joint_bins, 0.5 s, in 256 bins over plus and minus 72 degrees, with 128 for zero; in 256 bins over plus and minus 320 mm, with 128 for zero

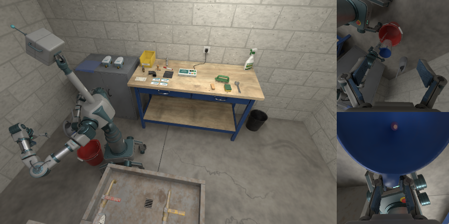R joints 74 31 -108 110 -125 71 109, 364 -91 520, -1 -1 -100, -34 -94 1, 20. L joints 90 50 -52 113 105 -110 -1, 447 204 928, -9 -24 -97, 91 37 -17, 96. Torso joints 192. Base. Camera -483 987 1954, -6 -69 -72, -100 9 -1

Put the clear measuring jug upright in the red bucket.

125 131 138 133 121 137 126 0 131 128 135 133 130 125 133 255 110 128 128 128
